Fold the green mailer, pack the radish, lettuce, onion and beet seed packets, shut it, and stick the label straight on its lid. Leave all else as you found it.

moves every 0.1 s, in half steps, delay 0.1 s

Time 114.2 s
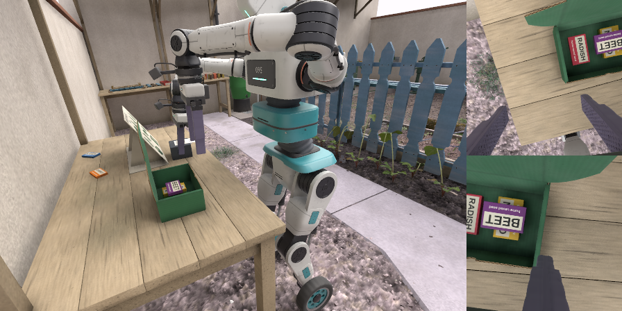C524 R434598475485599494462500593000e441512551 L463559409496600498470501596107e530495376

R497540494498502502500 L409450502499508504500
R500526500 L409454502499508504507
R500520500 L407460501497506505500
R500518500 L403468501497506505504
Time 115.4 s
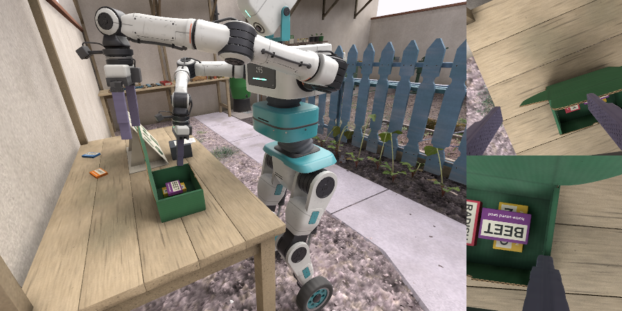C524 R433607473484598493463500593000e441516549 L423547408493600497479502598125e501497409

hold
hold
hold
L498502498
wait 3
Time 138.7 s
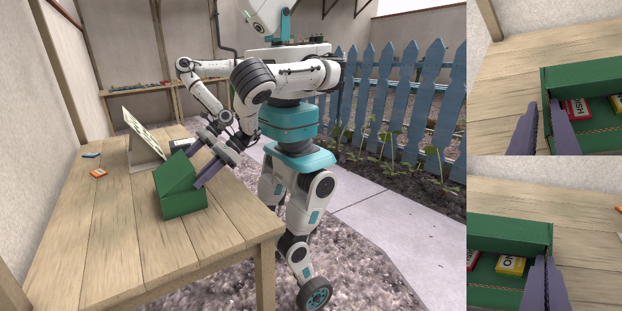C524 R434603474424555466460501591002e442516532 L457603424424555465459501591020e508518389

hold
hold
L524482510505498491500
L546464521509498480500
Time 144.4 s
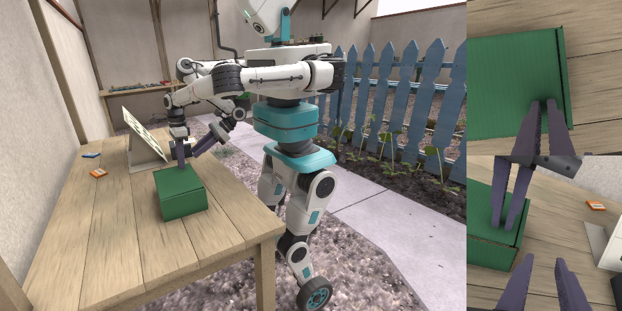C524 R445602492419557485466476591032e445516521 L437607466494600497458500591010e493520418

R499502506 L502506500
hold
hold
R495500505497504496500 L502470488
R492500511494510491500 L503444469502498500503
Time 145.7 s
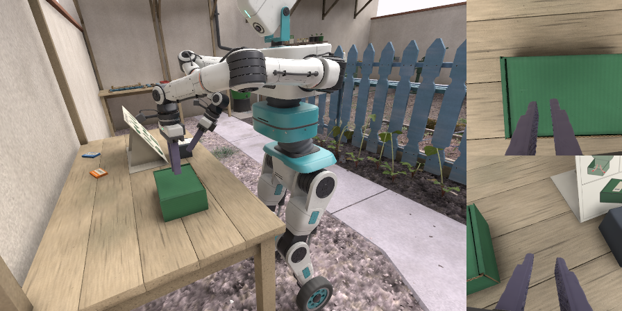C524 R439601503441581496512514598032e443509559 L442594430496600499450499587018e506512392

R494498513458548468500 L512482397499492496500
R493500509459548470500 L512480397501492496504
R491500506461546470500 L510480397502492498500
R491500506461546472500 L510482395500492498500
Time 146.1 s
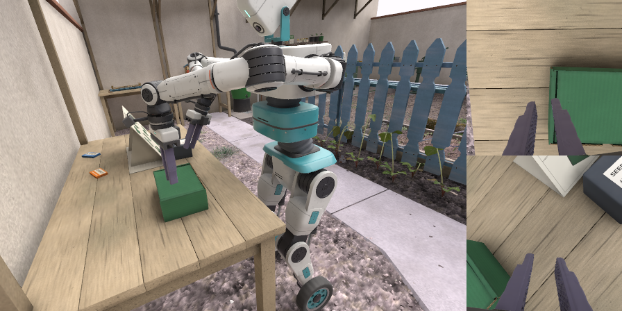C524 R438601506459591488552534578032e450512583 L444590407498600499445500583022e515511382

R491500506459548472500 L512480395500494498500
R491500506459548472500 L511482405500494498500
R488498504459546472500 L507490442
R489500506461546474500 L501498482500498500503
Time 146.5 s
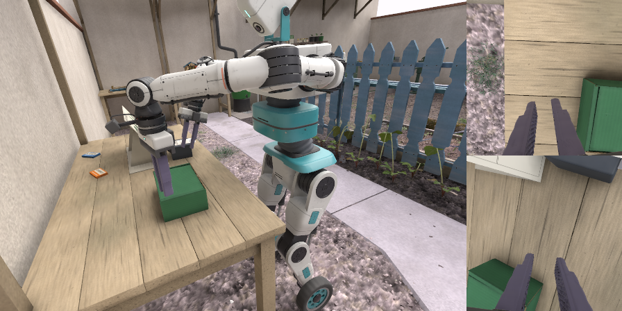C524 R435601507473592472583537541032e460517598 L447585385500600500441500581022e521512377

R487498508461548474500
R487500508461546474500
R487498508464544475500
R489498508468540479500
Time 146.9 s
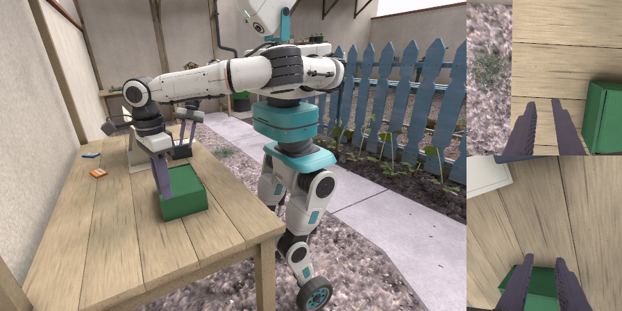C524 R433600509478586453597524498032e471522609 L447585382500600501440499580025e522512376

R492500503480524487500
R496500501
hold
hold
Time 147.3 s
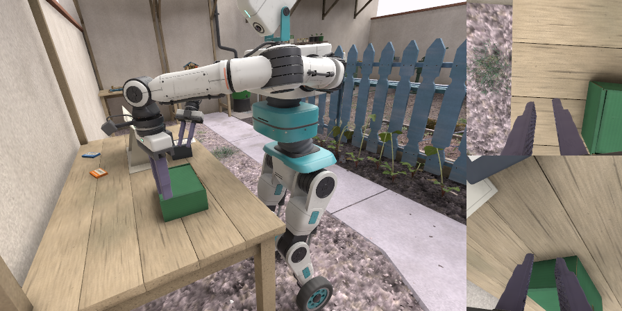C524 R431600510477580445597512477032e476524612 L447585382500600500440500580025e522512376

B500500499
B495500490
B488500473
R503500504 L501496504 B480501455
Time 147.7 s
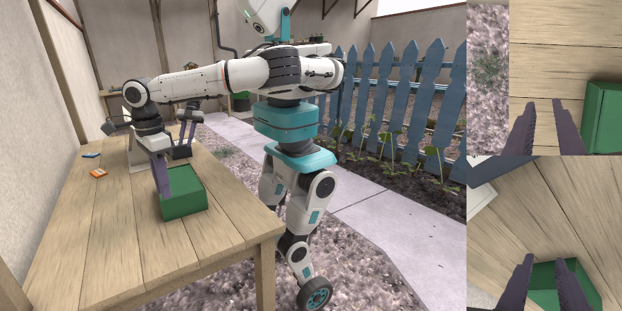C524 R433600515475580446596512473032e483524616 L444586387500600501443499582025e519512379

R503498506 B476501445
L498498502 B475501442
R500500500 B477501448
B482501460
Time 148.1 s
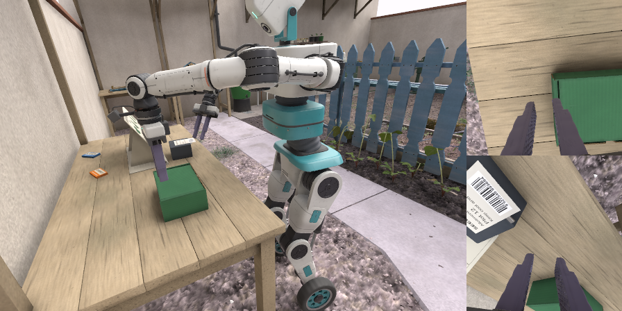C524 R449600540466580450590512458032e514524631 L437585412500600500458500591025e509512391

L502502498 B490501478
R497500496 L501502496500500500500
hold
hold
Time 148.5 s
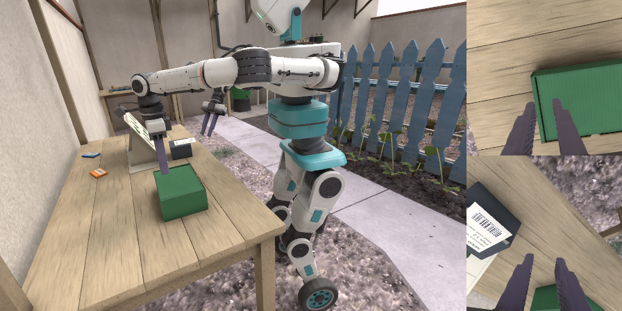C524 R453600544464580452588512454032e522524633 L437585417500600500461500592025e508512393

hold
hold
hold
hold
R501500496498502498500
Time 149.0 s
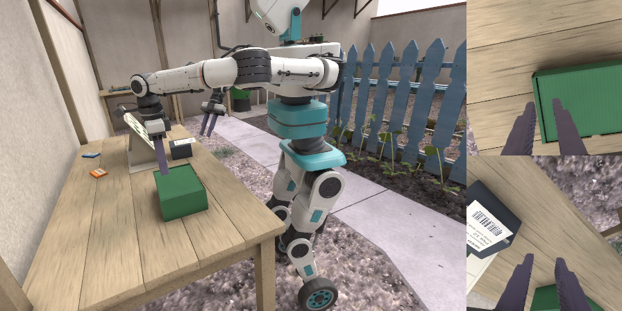C524 R452600544464580452588512454032e521524633 L437585417500600500461500592025e508512393

R508500487489506496500
R514498473478510491500
R518496463469516485500
R521492454460522480500
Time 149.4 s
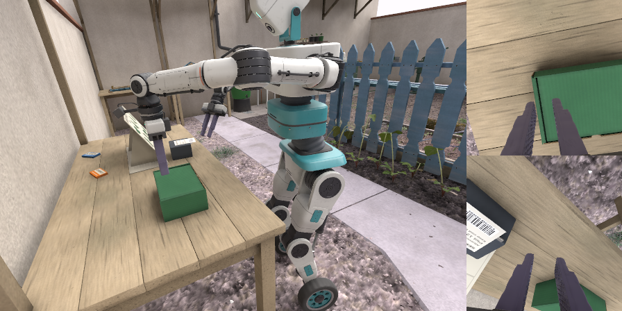C524 R454600541465577447586505450032e522524633 L437585417500600500461500592025e508512393

R518486450452530475500
R513478453445538470500
R503474465440544467500
R491472481438550465500
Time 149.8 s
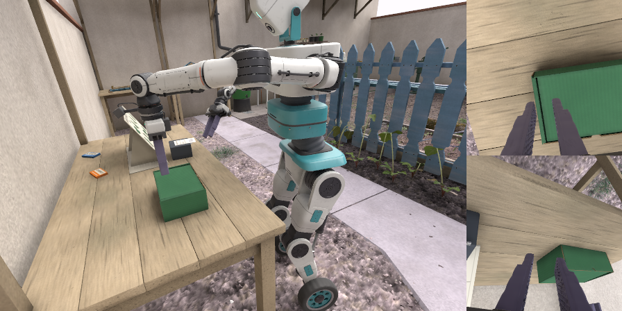C524 R458596530463559428567463435032e524525633 L437585417500600500461500592025e508512393

R478474501438558465500
R467480521440562465500
R462490544444564464500
R462502565450566467500
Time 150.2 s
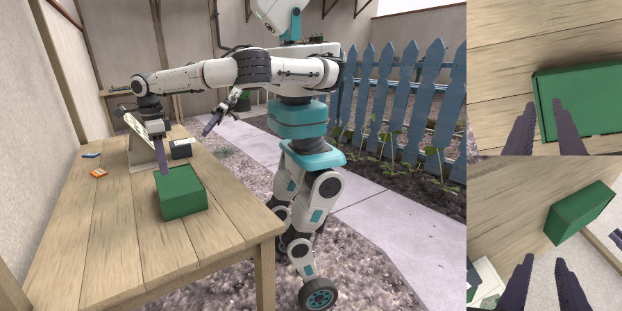C524 R453591531445539426528425440032e526526634 L437585417500600500461500592025e508512393

R466512580457566472500
R474520589464562477500
R482526588471554480500
R490526580477548483500
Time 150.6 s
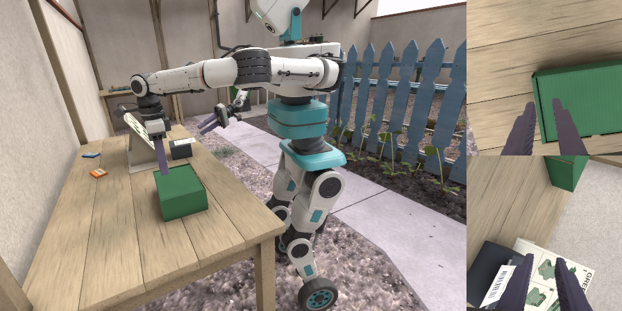C524 R446594547421531447485407467032e529526635 L437585417500600500461500592025e508512393

R497522569484538488500
R502518550491526491500
R500510528495516497500
R502504510
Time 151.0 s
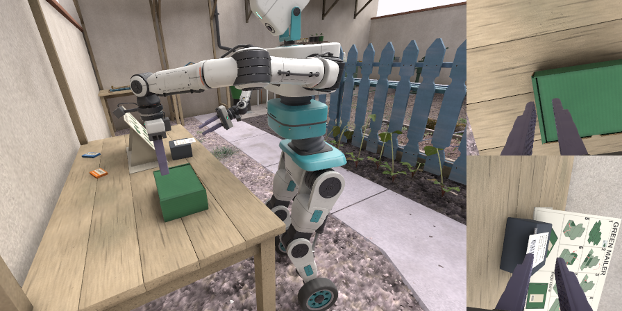C524 R445599563411534469468406488032e530526635 L437585417500600500461500592025e508512393

hold
R500500500500500500500
hold
R496502499
R485520492
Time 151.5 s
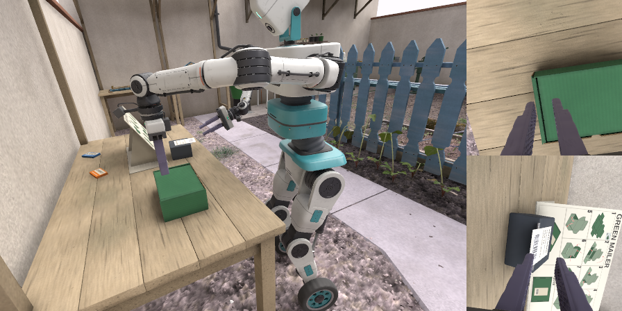C524 R445599564411534470468406489032e530526635 L437585417500600500461500592025e508512393

R472538488
R465540485500500498500
R463530486
R464516488
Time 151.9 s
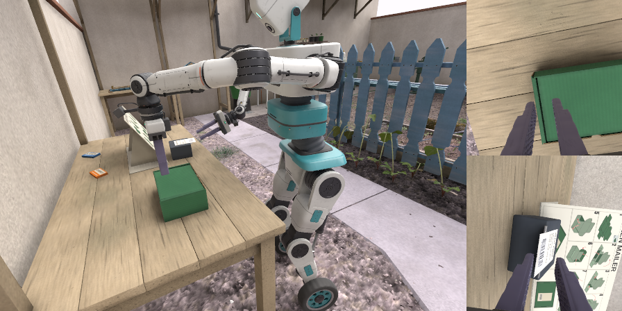C524 R440606562411534470468406489032e521530632 L437585417500600500461500592025e508512393

R466506489
R479502493
R493500497
hold
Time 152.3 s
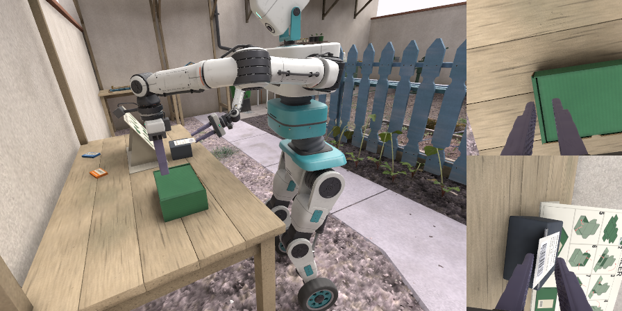C524 R433608559411534470467406489032e515533629 L437585417500600500461500592025e508512393

R500500500500500500468
R500500500
hold
hold
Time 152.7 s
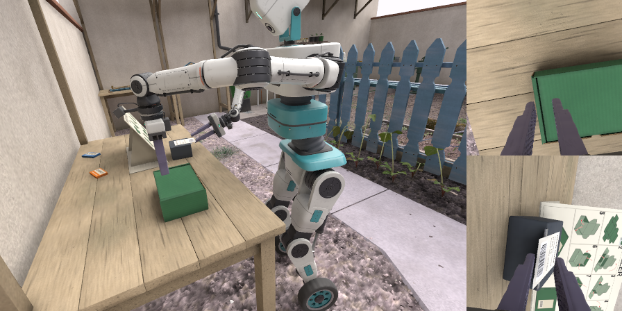C524 R433608559411534470467406489018e515533629 L437585417500600500461500592025e508512393

hold
hold
hold
hold
R500480500 L502500502
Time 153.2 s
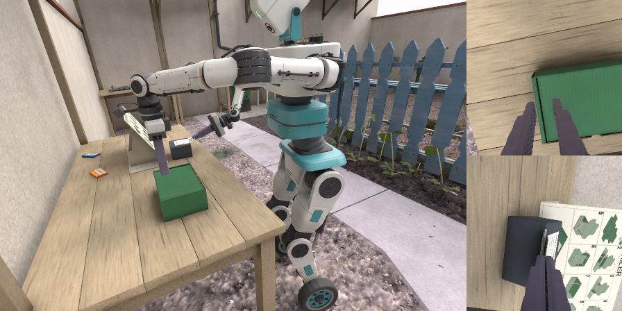C524 R433608559411534470468406489000e515533629 L437585417500600500461500592025e508512393

R498456498 L506500501
R493436497
R489428494
R489436469
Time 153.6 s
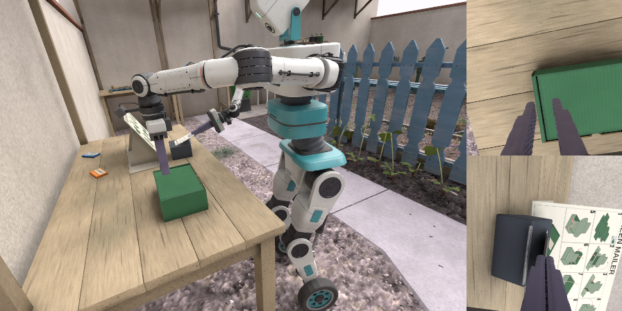C524 R432597559411535470467406489000e521528632 L438585417500600500461500592025e508511392

R493448440
R499466417500498500500
R505482404
R506488398500498502500e404522444
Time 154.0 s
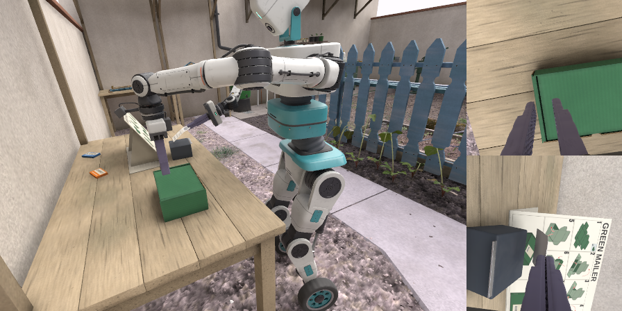C524 R431588545412535469467406489000e510530627 L438585417500600500461500592025e508511392

R506488396e403520436
R506488398500498500500e409520425
R506488398e416522418
R504488398500498500500e423520411
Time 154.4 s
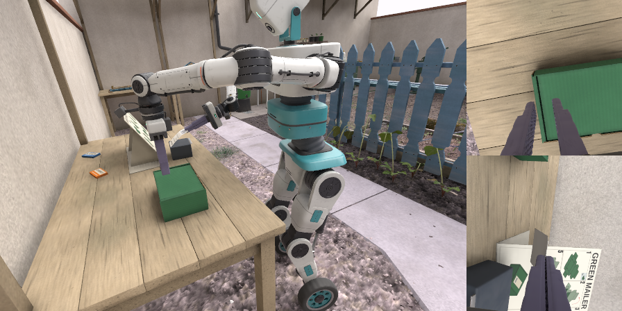C524 R433585524412535468468406488000e494534616 L438585417500600500461500592025e508511392

R506490398500496500500e434520405
R506488396e442516400
R508490397e450516399
R506490398500498500500e460514401
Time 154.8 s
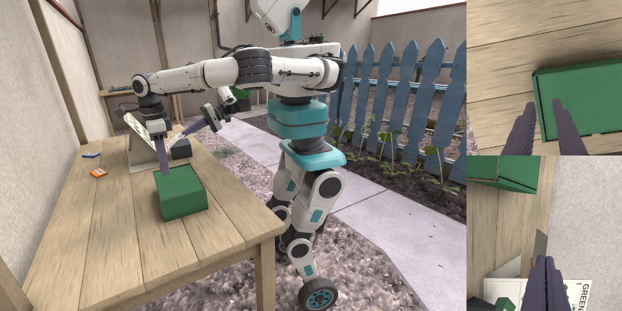C524 R434582499412535467468406488000e476539589 L438585417500600500461500592025e508511392

R506492398e470516401
R506498398500498500500e478514400
R508506397500496500500e488516399
R506512398e497520403
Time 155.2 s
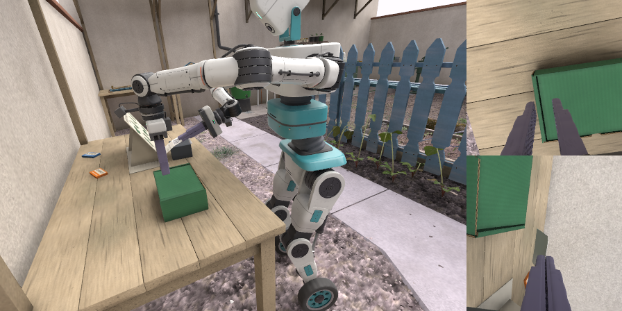C524 R435582479413535466468406487000e472542572 L438585417500600500461500592025e508511392

R506520400e505524406
R506524400e512522407
R508526408498498500500e517520414
R505516444
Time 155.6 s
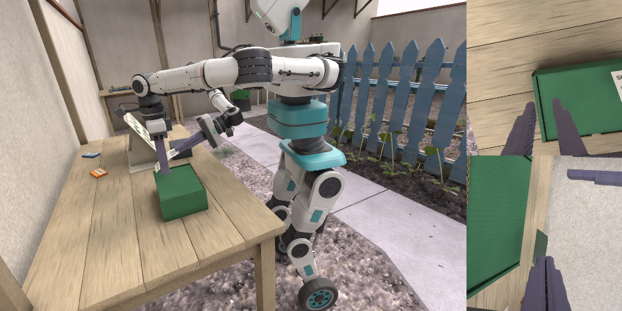C524 R436586456413535465468406487000e473546550 L438585417500600500461500592025e508511392

R501506484
R498500500500498500500
hold
R502502500
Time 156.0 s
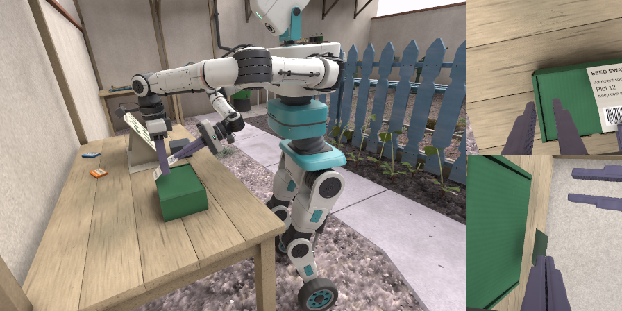C524 R437588449413534464468406487000e474548543 L438585417500600500461500592025e508511392

R513516504
R521532507500500498500
R524536508503500493500
R522536509504500489500 L497504507
